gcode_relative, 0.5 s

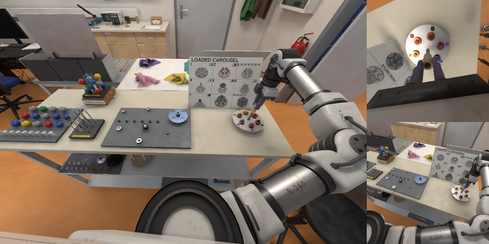R 748 -324 136, 0 0 -100, -100 3 0, 23. Base. Camera 248 6 544, 66 5 -75, 8 -100 0

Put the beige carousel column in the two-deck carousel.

G91 G1 X0.3 Y0.5 Z-47.9 A0.0 B0.0 C0.0 S0.0
